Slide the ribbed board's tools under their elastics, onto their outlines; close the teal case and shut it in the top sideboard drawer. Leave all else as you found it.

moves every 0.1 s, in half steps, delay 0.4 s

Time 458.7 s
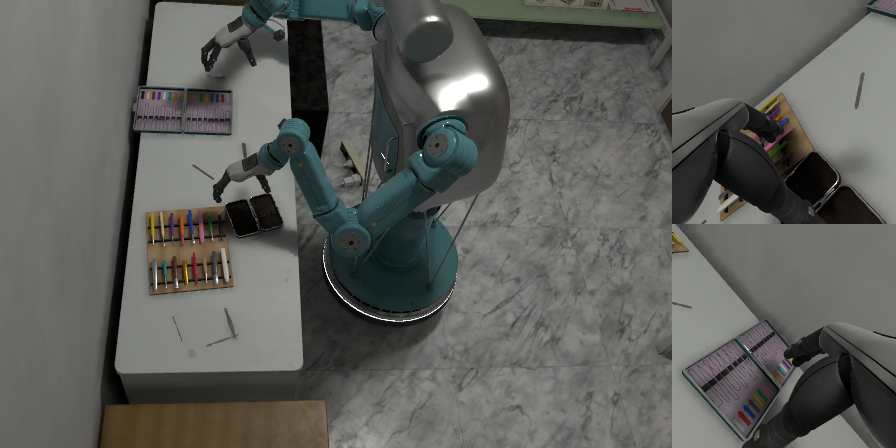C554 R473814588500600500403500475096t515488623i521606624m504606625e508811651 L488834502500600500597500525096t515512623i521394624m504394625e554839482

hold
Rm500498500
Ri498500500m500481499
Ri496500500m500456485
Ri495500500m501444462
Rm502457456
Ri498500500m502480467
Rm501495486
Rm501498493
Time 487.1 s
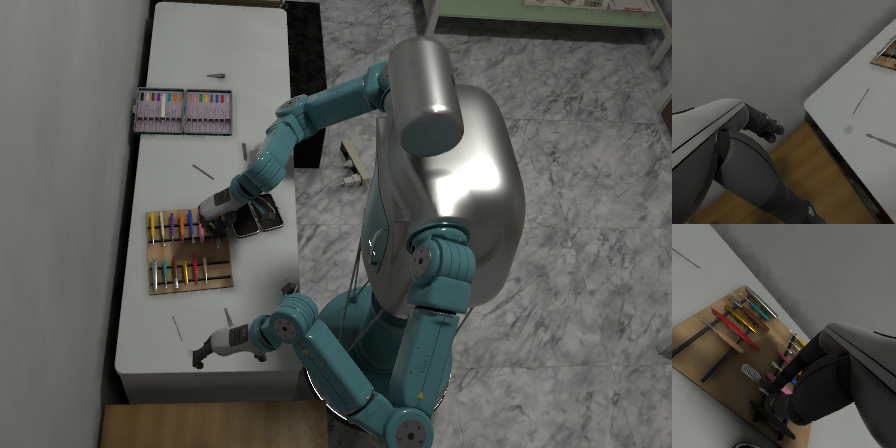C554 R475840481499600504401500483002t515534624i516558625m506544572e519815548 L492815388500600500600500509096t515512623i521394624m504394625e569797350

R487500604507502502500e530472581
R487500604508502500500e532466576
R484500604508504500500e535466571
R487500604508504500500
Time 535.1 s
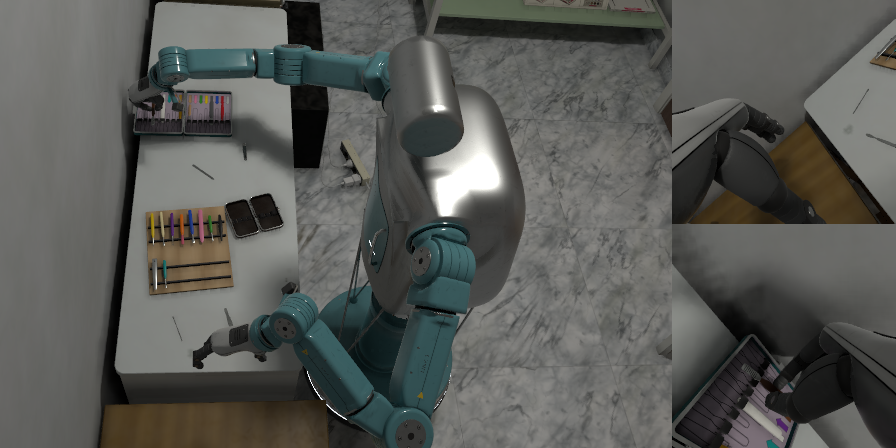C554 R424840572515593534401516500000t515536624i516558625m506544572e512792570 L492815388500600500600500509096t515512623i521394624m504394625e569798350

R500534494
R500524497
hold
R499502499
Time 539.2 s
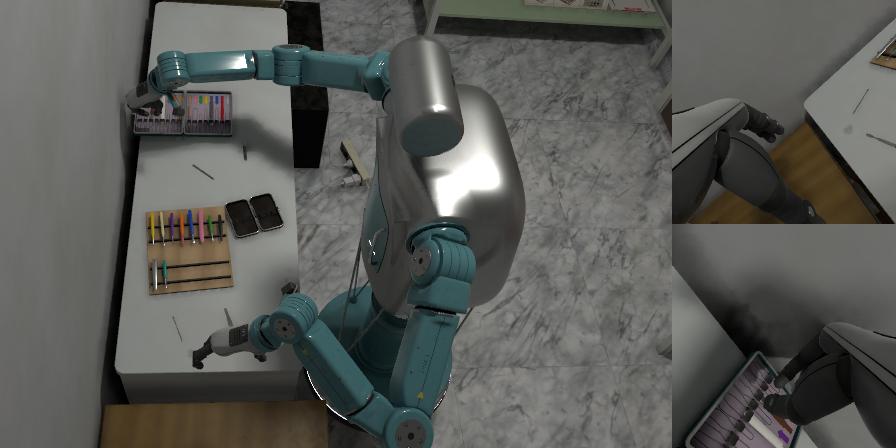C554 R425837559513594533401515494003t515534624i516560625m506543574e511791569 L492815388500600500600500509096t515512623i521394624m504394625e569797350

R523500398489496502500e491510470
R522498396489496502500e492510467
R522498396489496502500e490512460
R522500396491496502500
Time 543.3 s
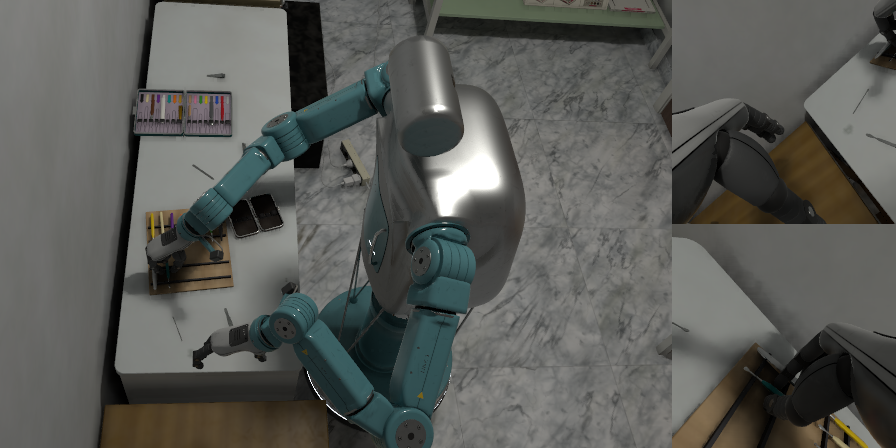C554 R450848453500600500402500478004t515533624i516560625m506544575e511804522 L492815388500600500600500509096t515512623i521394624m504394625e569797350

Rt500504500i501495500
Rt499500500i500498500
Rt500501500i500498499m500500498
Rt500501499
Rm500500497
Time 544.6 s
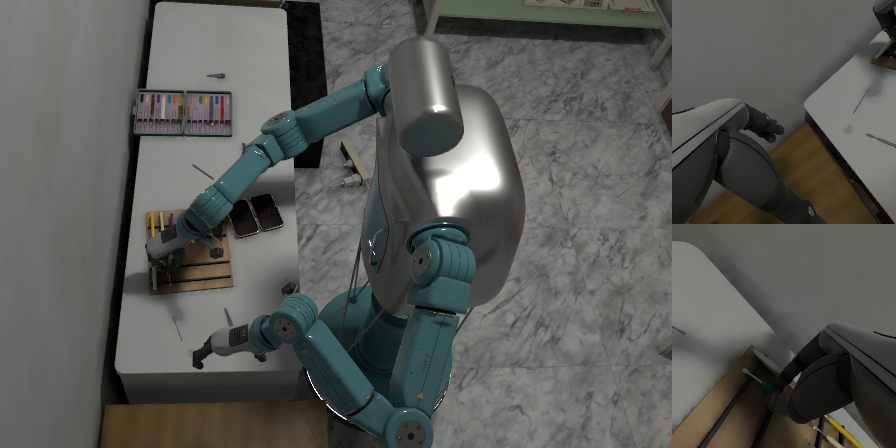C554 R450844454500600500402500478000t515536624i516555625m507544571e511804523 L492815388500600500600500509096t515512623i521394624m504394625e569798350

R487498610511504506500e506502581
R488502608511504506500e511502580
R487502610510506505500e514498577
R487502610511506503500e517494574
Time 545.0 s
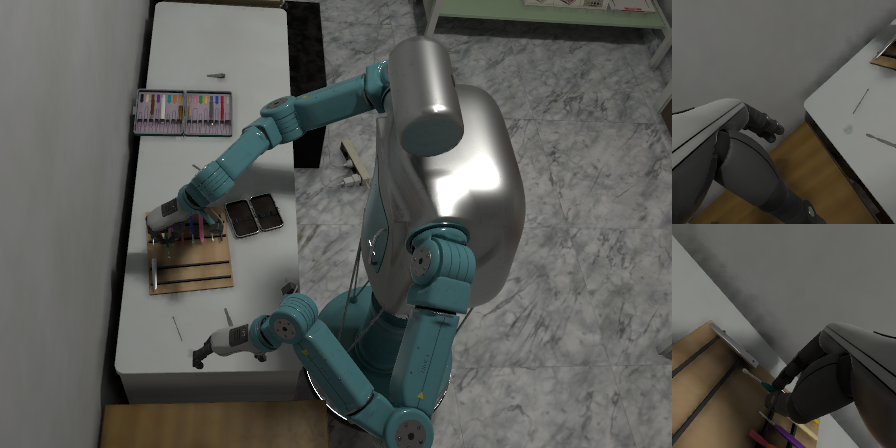C554 R447840471496600505402497481000t515536624i516555625m507544571e509804535 L492815388500600500600500509096t515512623i521394624m504394625e569798350

R487500610511504503500
R487500610510504505500
R487500610511504506500
R487500610511504506500
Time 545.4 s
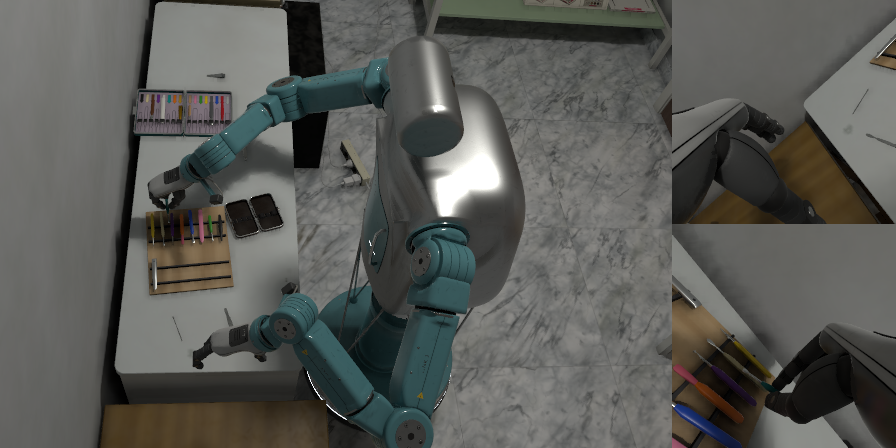C554 R444840496492599513401494484000t515536624i516555625m507544571e511804552 L492815388500600500600500509096t515512623i521394624m504394625e569798350

R485500611511506506500
R487500610510506505500e529480558
R487500610510504505500e530476557
R487500610511504506500
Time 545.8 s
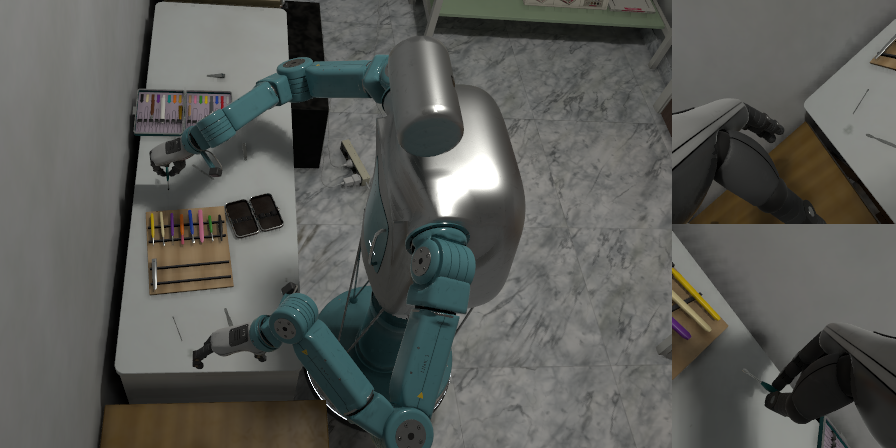C554 R441840520489597521401491486000t515536624i516555625m507544571e516802568 L492815388500600500600500509096t515512623i521394624m504394625e569798350

R488502611511504506500
R485500611511504506500
R487502610510504505500
R487502607510506505500
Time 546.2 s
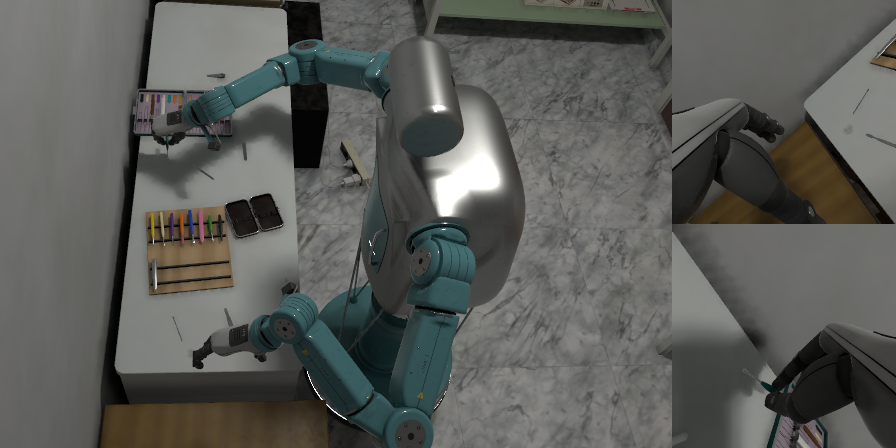C554 R437840544486595528401488489000t515536624i516555625m507544571e523798580 L492815388500600500600500509096t515512623i521394624m504394625e569798350

R489500594508504506500
R491504573508504506500
R497520541e505496506
R499534511
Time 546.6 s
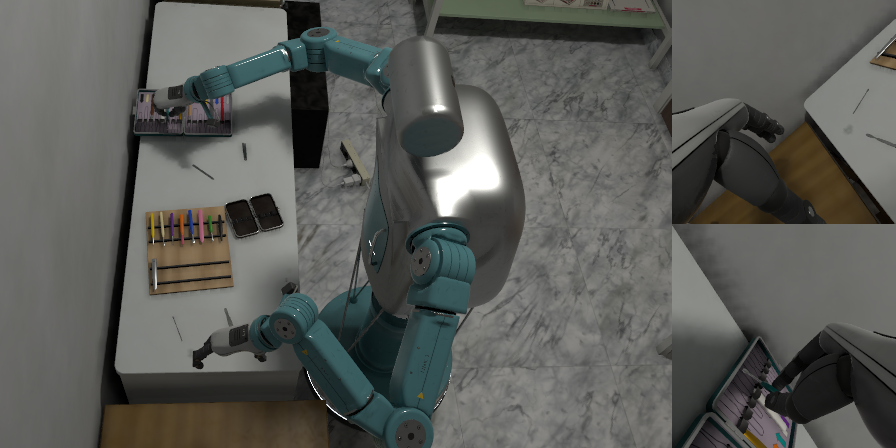C554 R434840568483592536401485491000t515536624i516555625m507544571e529795589 L492815388500600500600500509096t515512623i521394624m504394625e569798350

R499532499
R500526497
R500512497
hold
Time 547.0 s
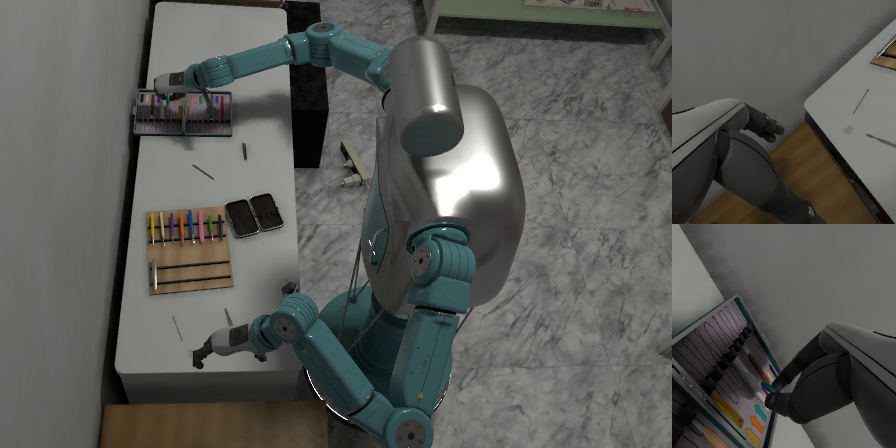C554 R432843581481589540402483493000t515536624i516555625m507544571e532793592 L492815388500600500600500509096t515512623i521394624m504394625e569797350

hold
hold
R500500500500498500500
R501498499500496500500
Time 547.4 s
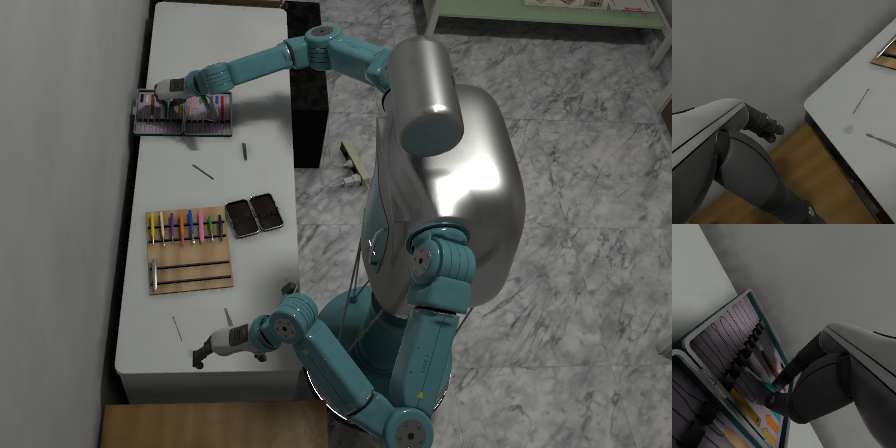C554 R432847581481589541402482493000t515536624i516555625m507544571e532795591 L492815388500600500600500509096t515512623i521394624m504394625e569797350

R502498496
R500500492
R501500489
R502500487
R501500486
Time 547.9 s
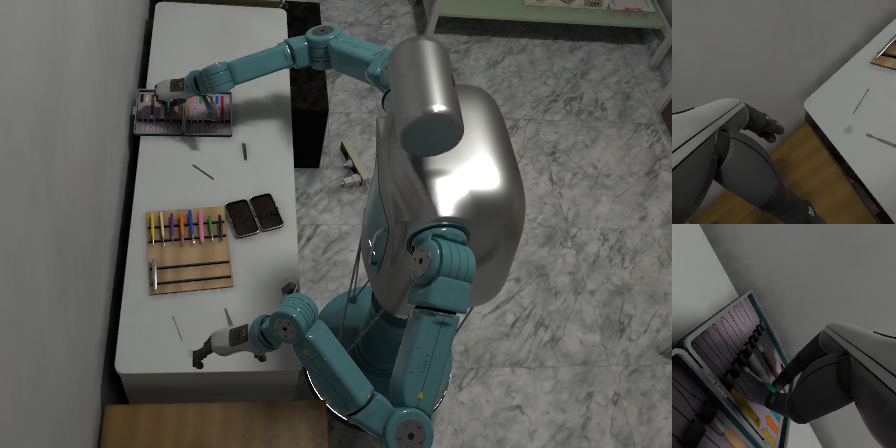C554 R433847581480589540402482491000t515536624i516555625m507544571e532795592 L492815388500600500600500509096t515512623i521394624m504394625e569797350

R501500489
R500500494
hold
hold
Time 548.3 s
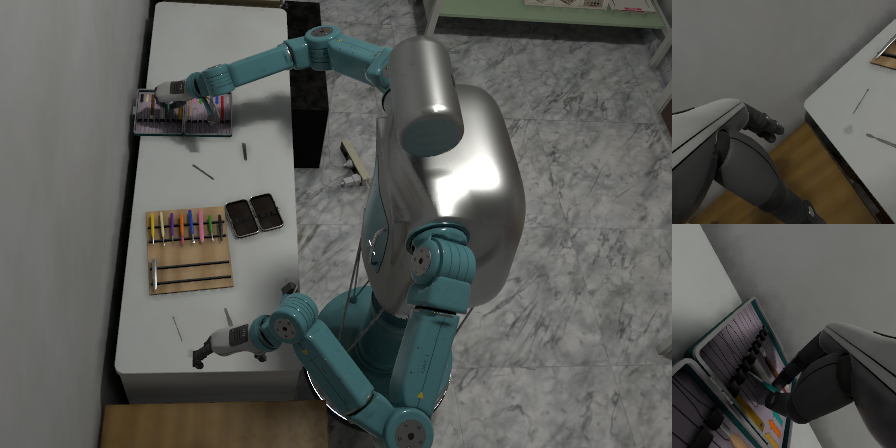C554 R433847578480589540402482491000t515536624i516555625m507544571e532795591 L492815388500600500600500509096t515512623i521394624m504394625e569797350

Rt501501500i500499500
hold
Rt500499500i500501500
Rt500498500i500501500
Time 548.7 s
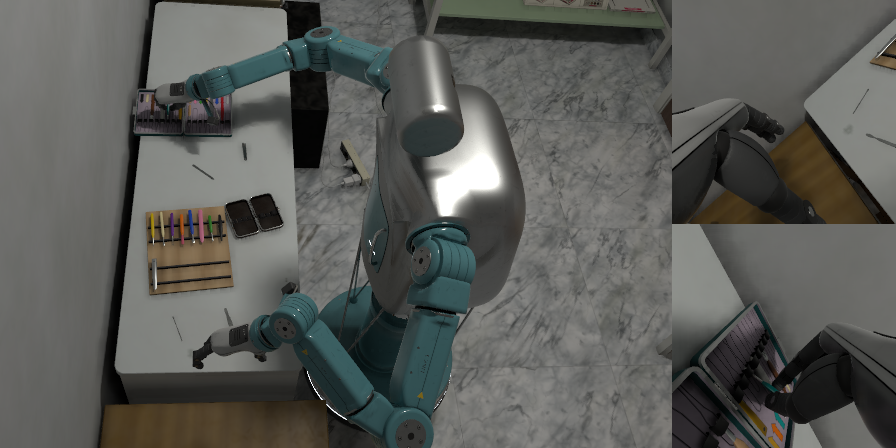C554 R433847577480589540402482491000t515536624i516555625m507544571e532796591 L492815388500600500600500509096t515512623i521394624m504394625e569797350

Rt500497500i500502500
Rt500497500i500503500
Rt500498500i500505500m500500501
Ri499504500m500500502
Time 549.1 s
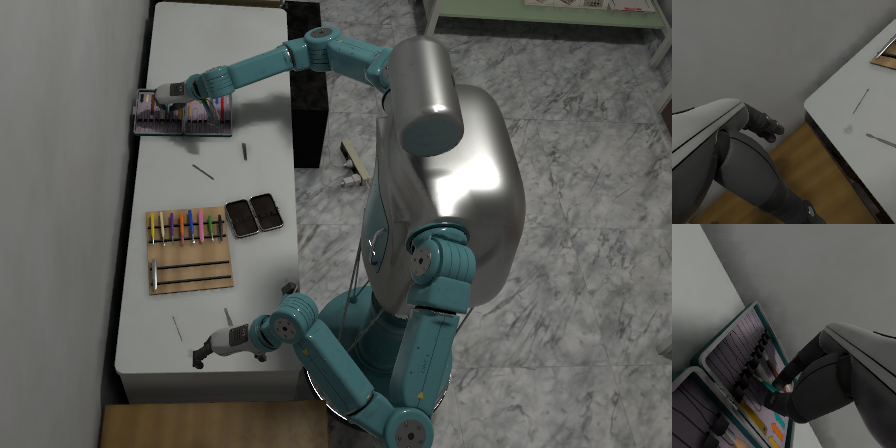C554 R433847577480589540402482491000t515535624i516556626m507544571e532796591 L492815388500600500600500509096t515512623i521394624m504394625e569797350

hold
Rm500500502
hold
hold
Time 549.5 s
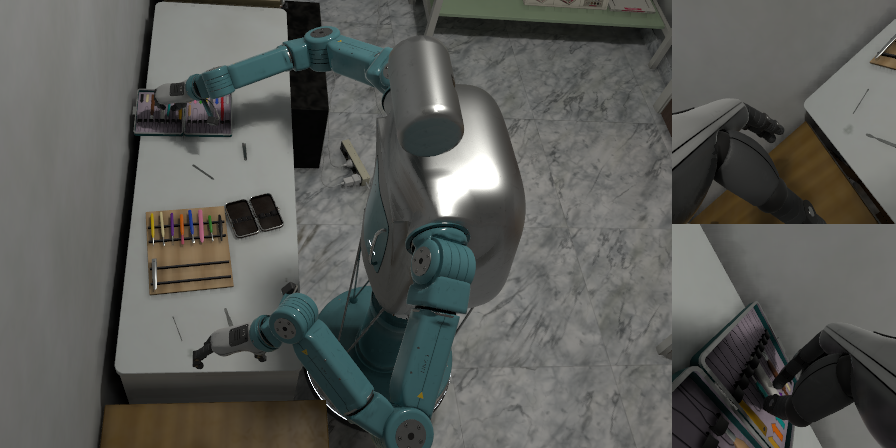C554 R433847577480589540402482491004t515533624i516559626m507544572e532796591 L492815388500600500600500509096t515512623i521394624m504394625e569797350

R502470490t500498500i500502500
R502444476
R502450449496498498500t500499500i500501500
R503474424492496494500
R504490407490496492500
R505496398490496495500
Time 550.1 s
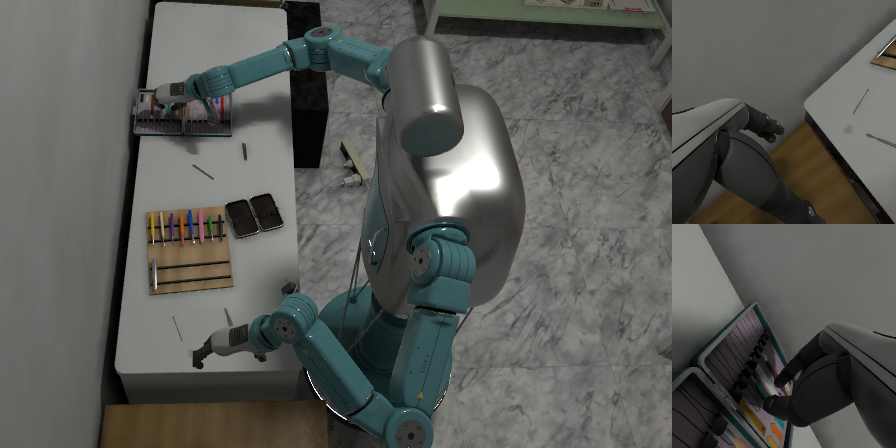C554 R433844576480589540402482491005t515532624i515561626m507544574e532795591 L492815388500600500600500509096t515512623i521394624m504394625e569798350

R507498396490498495500e466512460
R506498394489498494500
R505498395489496494500
R507500396489496494500
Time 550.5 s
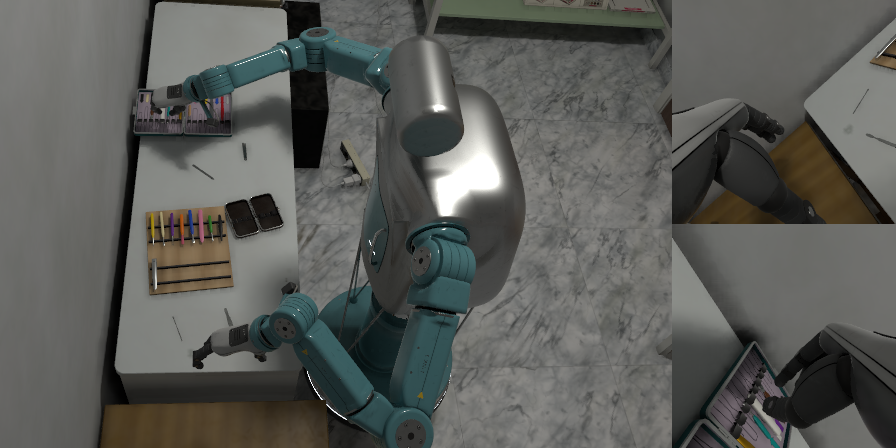C554 R434837561482592536402485490007t515531624i515562626m507544574e528795588 L492815388500600500600500509096t515512623i521394624m504394625e569797350

R507498396489496494500
R505498395490496495500
R505498395490498495500e469504436
R507500396489498494500e472502436
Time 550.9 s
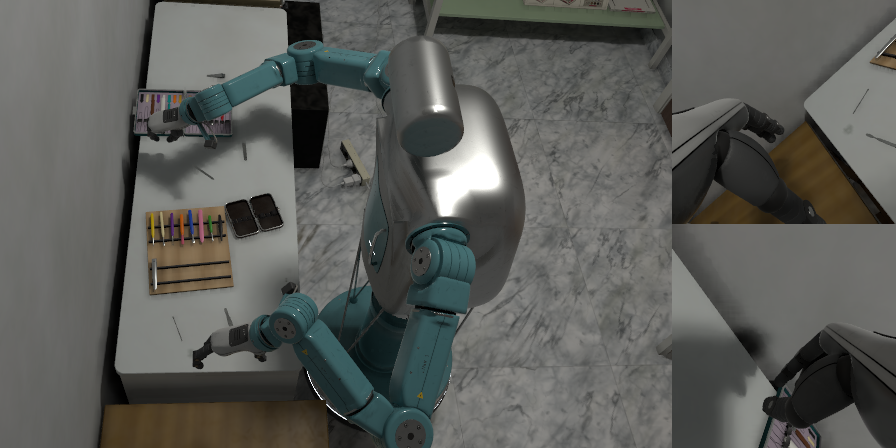C554 R436837538485595528401488488007t515531624i515562626m507544574e521798578 L492815388500600500600500509096t515512623i521394624m504394625e569798350

R507498396489496494500
R506500397489496494500
R506498397490496495500
R507498396490496495500
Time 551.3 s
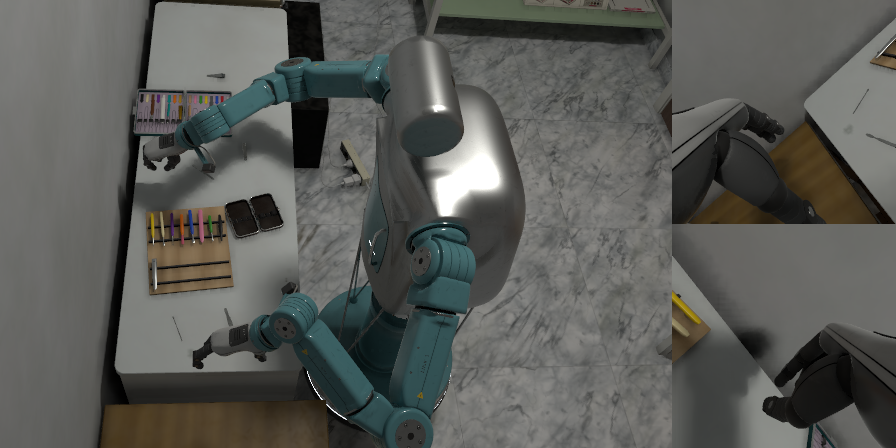C554 R437837515489597520401491487007t515531624i515562626m507544574e514801565 L492815388500600500600500509096t515512623i521394624m504394625e569797350

R506498394489496494500
R505498395489496494500e488488422
R506498397490496495500e491484422
R507500401490496495500e496484422
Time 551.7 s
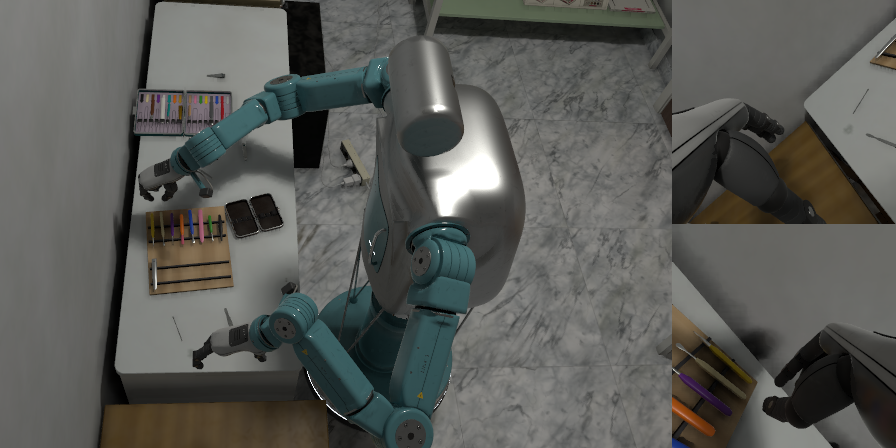C554 R439837493493599513401495485007t515531624i515562626m507544574e509802549 L492815388500600500600500509096t515512623i521394624m504394625e569797350

R507500413490498495500e502484431
R504500431492498497500e498482448
R502498460e497486473
hold
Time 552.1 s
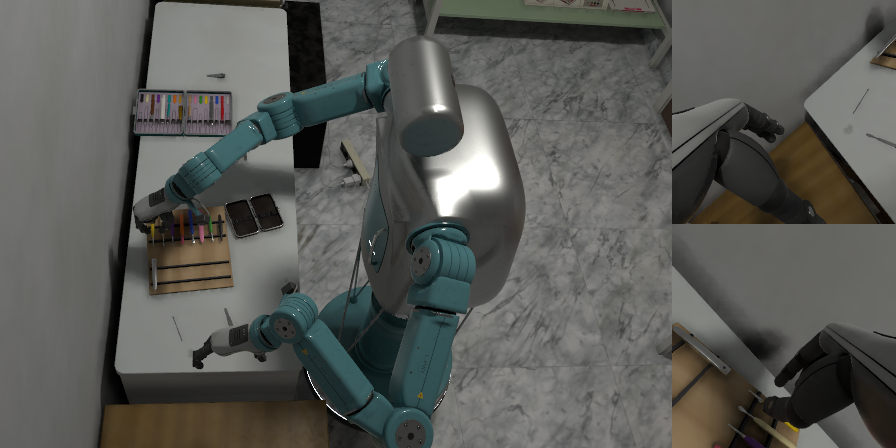C554 R441837469497600505402498482007t515531624i515562626m507544574e507799532 L492815388500600500600500509096t515512623i521394624m504394625e569797350

hold
hold
R500522494e501500499
R502544490e502500493
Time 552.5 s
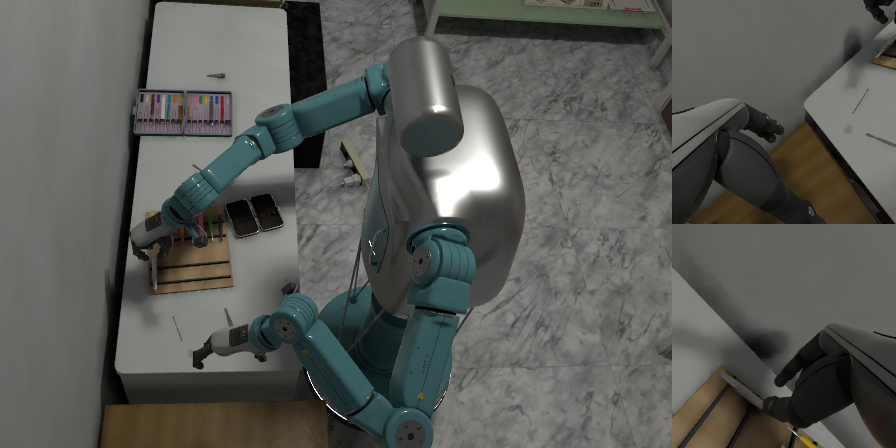C554 R442837454500600500402500481007t515531624i515562626m507544574e507796520 L492815388500600500600500509096t515512623i521394624m504394625e569798350

R502544490e500498494
R499534493e499496496
R499526496e499496496
R501522499e500498500
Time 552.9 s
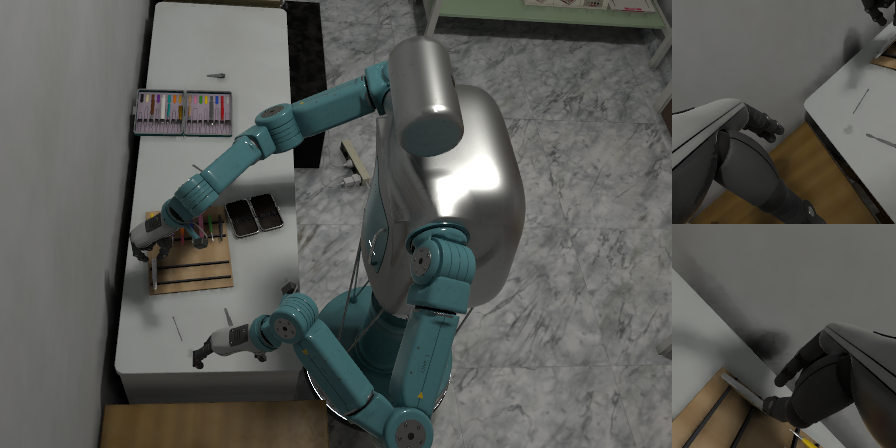C554 R442838454500600500402500481007t515531624i515562626m507544574e507796520 L492815388500600500600500509096t515512623i521394624m504394625e569798350

hold
hold
hold
Rt500504500i501494500
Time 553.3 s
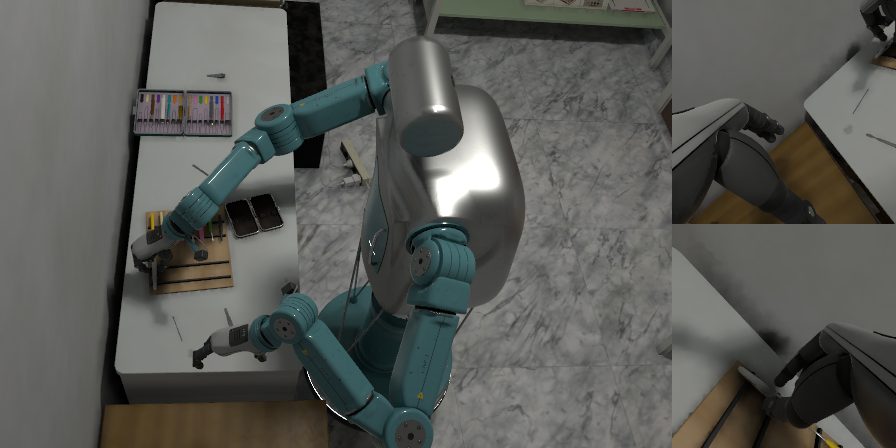C554 R442846452500600500402500481007t515531624i515562626m507544574e507795519 L492815388500600500600500509096t515512623i521394624m504394625e569798350

hold
Rt500504500i501494500
Rt500504500i500494500
Rt500501500i500497499
R500502500t500502499i500496498m500500498
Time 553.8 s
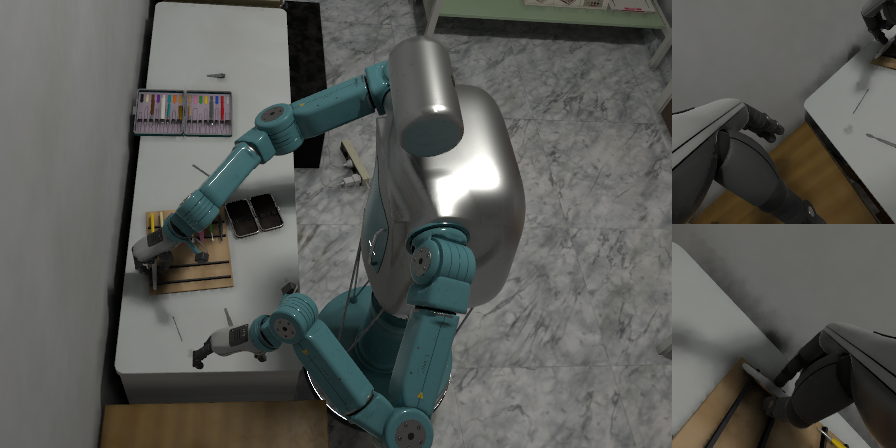C554 R443848452500600500402500481007t515531624i515562626m507544574e507795519 L492815388500600500600500509096t515512623i521394624m504394625e569798350

Rm500500497
Ri500498499
R500500500m500500497
hold
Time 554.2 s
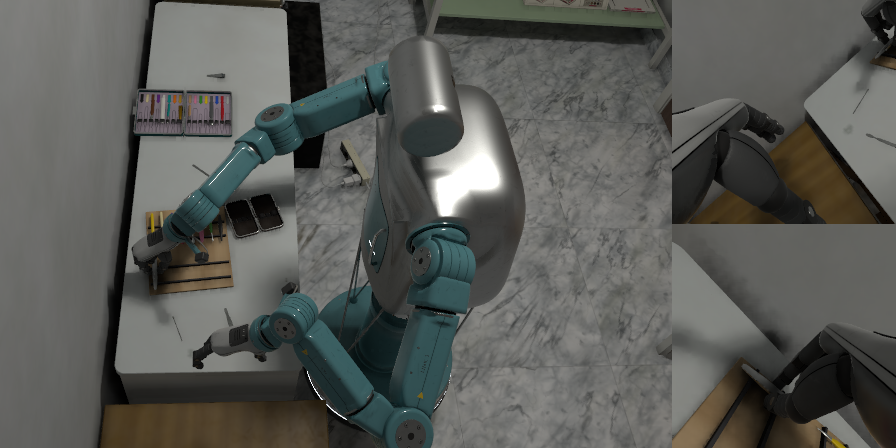C554 R443847452500600500402500481001t515534625i516557627m507544574e507795519 L492815388500600500600500509096t515512623i521394624m504394625e569798350

hold
R500474503e490480512
R502452511e482468525
R508458539504500499500e484480547
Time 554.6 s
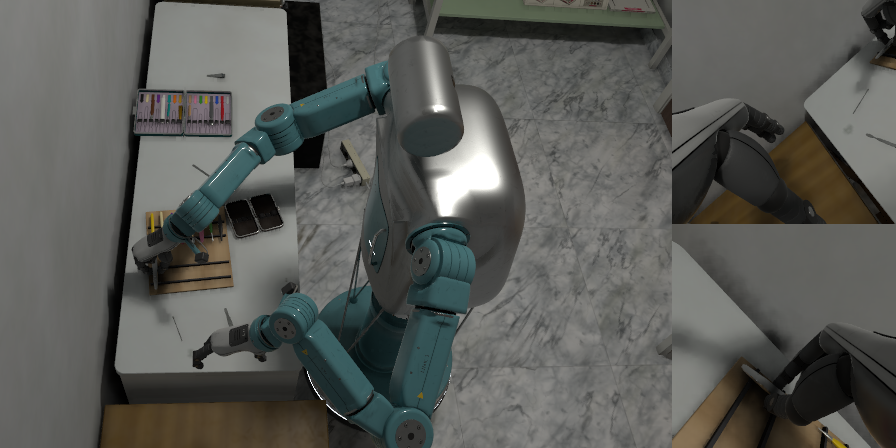C554 R443848452500600500402500481001t515534624i516556626m507544571e507795519 L492815388500600500600500509096t515512623i521394624m504394625e569798350

R515478567507502499500e490496569
R519490589510504499500e495504586
R522498602510504499500e503514589
R524502606511502498500
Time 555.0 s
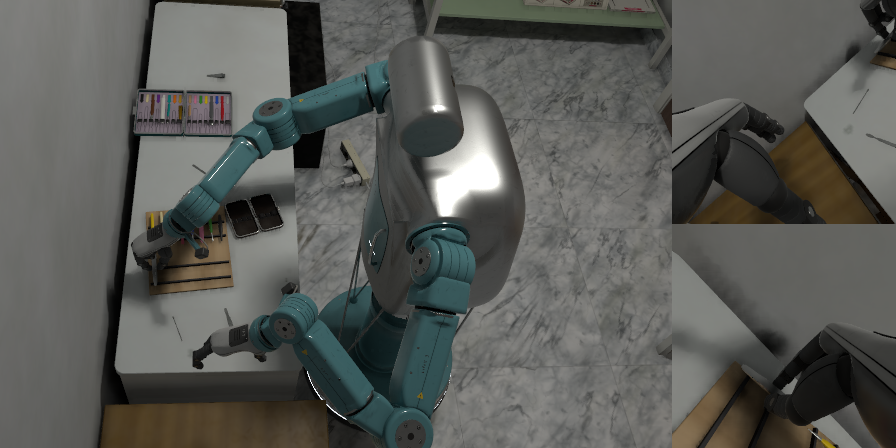C554 R443842453500600500402500481001t515534624i516557626m507544570e505792522 L492815388500600500600500509096t515512623i521394624m504394625e569797350

R522500607511502498500
R523500609511504498500
R523502609511504498500
R522500607511504498500
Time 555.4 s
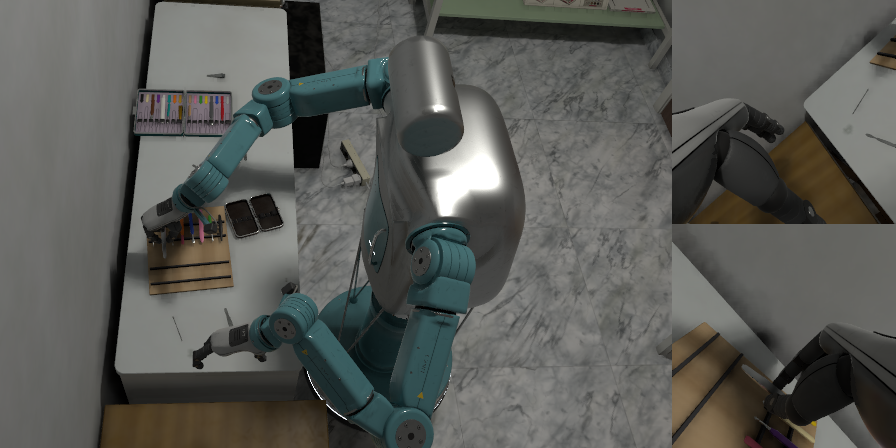C554 R447839471500600506402501483001t515534624i516557626m507544570e504793539 L492815388500600500600500509096t515512623i521394624m504394625e569798350

R524500606511504498500e528488581
R524502606511504498500e532484579
R522502607511504498500e539484575
R524500606510504496500e544482571
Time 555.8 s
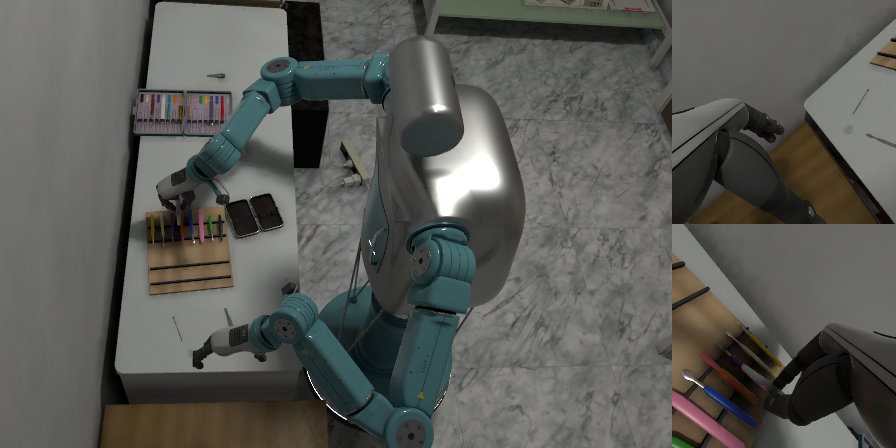C554 R451839495500599514401502485001t515534624i516557626m507544570e508794558 L492815388500600500600500509096t515512623i521394624m504394625e569797350

R524500606511504498500e545478570
R524502606511504498500
R522500604511504498500
R524500606510502499500
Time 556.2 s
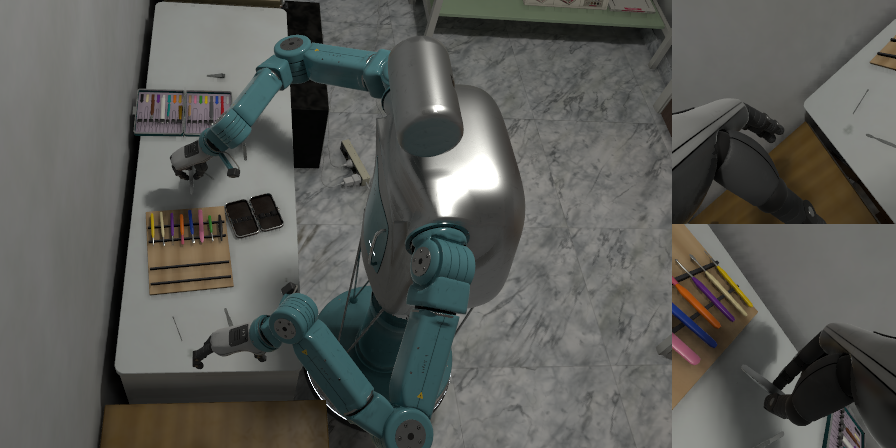C554 R456840518502598522401504488001t515534624i516557626m507544570e515791576 L492815388500600500600500509096t515512623i521394624m504394625e569797350

R524500606510502499500
R522500607511504498500
R522500604511504498500
R522500604511504498500
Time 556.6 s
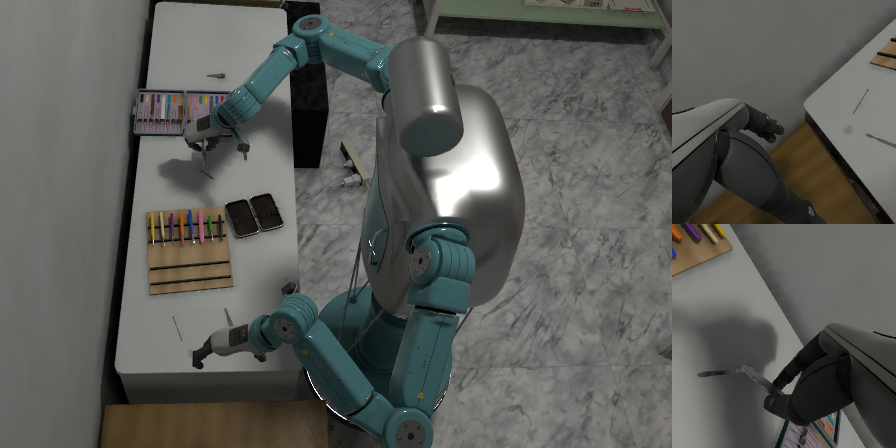C554 R461840542504595530401506491001t515534624i516557626m507544570e525786590 L492815388500600500600500509096t515512623i521394624m504394625e569798350

R524500603510504499500
R520502590510504499500
R514506569508502500500
R508520536
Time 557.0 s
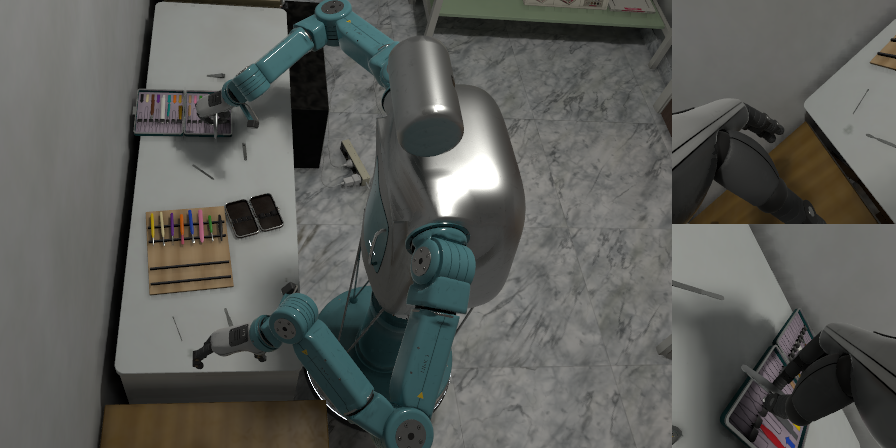C554 R466840565505593537401508494001t515534624i516557626m507544570e538781601 L492815388500600500600500509096t515512623i521394624m504394625e569798350

R505532509
R503532497
R500522497
R501512499
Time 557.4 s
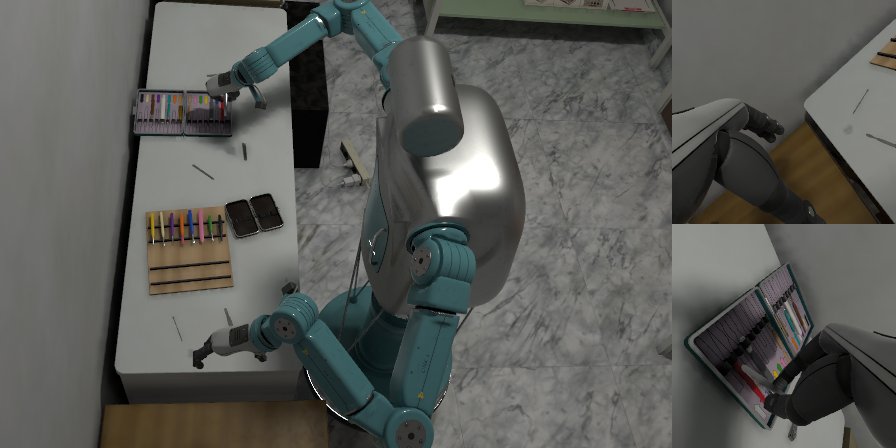C554 R470840584506590543400509497001t515534624i516557626m507544570e548776607 L492815388500600500600500509096t515512623i521394624m504394625e569798350

hold
hold
hold
R499498499500496500500
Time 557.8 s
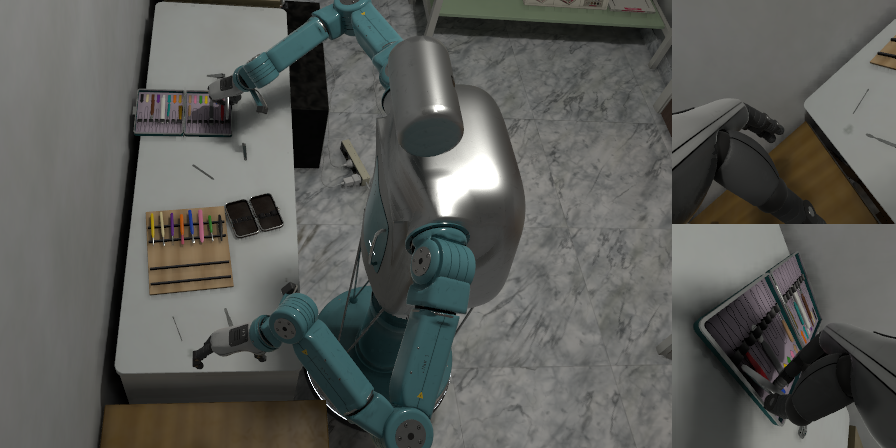C554 R471846585506590544400508497001t515534624i516557626m507544570e548777606 L492815388500600500600500509096t515512623i521394624m504394625e569798350

R499498499500492500500
R500498494
R502500493
R501502489
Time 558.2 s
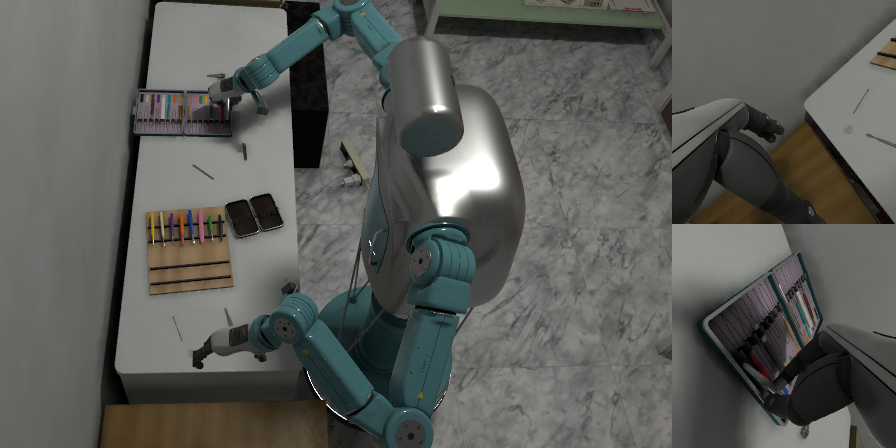C554 R471847585506590544400509496001t515534624i516557626m507544570e548778606 L492815388500600500600500509096t515512623i521394624m504394625e569798350

R501502486
R502500485
R501500486
R500500492
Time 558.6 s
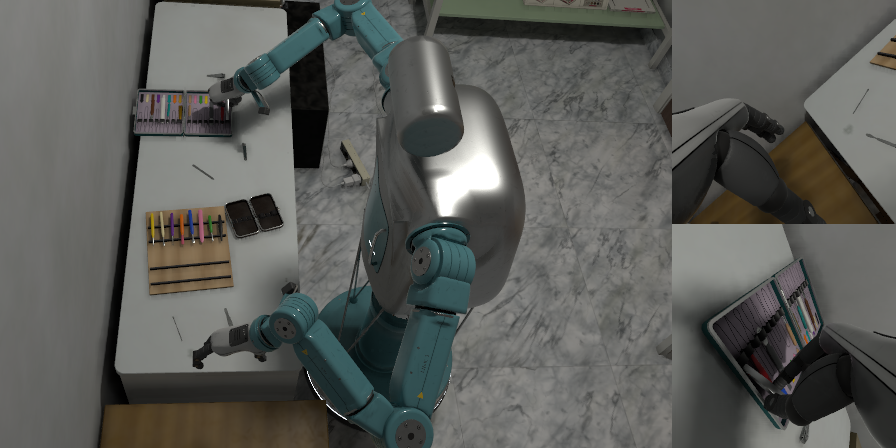C554 R471846584505590544401508493001t515534624i516557626m507544570e549777606 L492815388500600500600500509096t515512623i521394624m504394625e569798350

hold
hold
hold
Rt500501500i500499500
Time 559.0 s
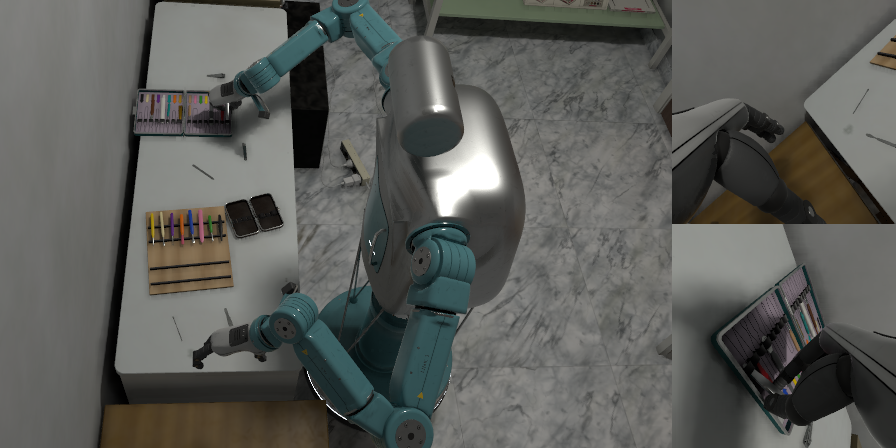C554 R471847581505590544401508493001t515534624i516557626m507544570e547778606 L492815388500600500600500509096t515512623i521394624m504394625e569798350

Rt499500500i500499500
Rt500499500i500501500
Rt500498500i500502500
Rt501497500i500503500
Rt500497500i499503500
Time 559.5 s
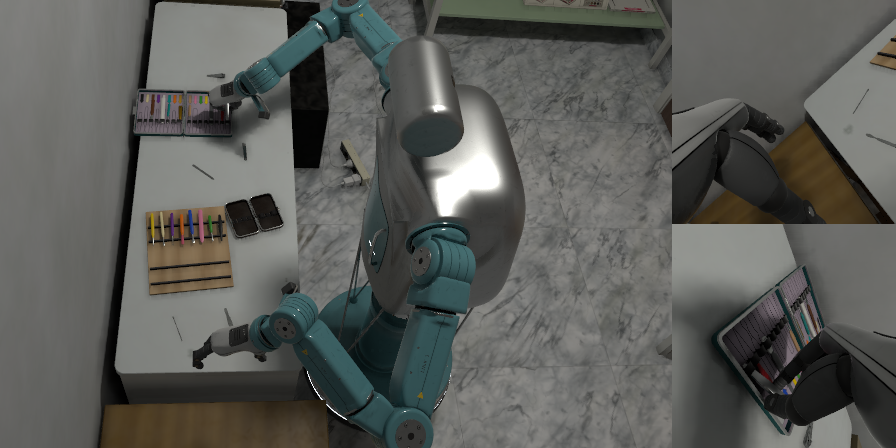C554 R471847581505590544401508493002t515534624i516557626m507544570e547778606 L492815388500600500600500509096t515512623i521394624m504394625e569798350

Ri499505500m500500502
hold
Rm500499503
Rm500500502
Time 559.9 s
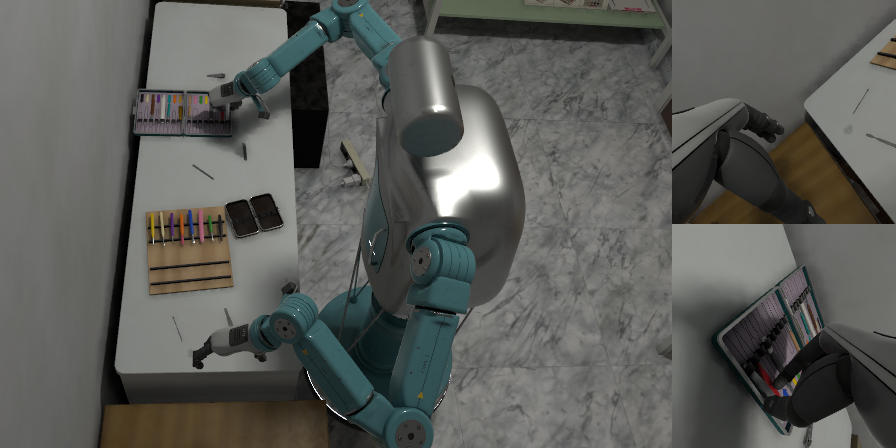C554 R471847581505590544401508493004t515532624i516558626m507544570e547778606 L492815388500600500600500509096t515512623i521394624m504394625e569798350

Rm500500502
hold
hold
R501470489t501501500i501496499
R500444476t501502500m500500499e497482503
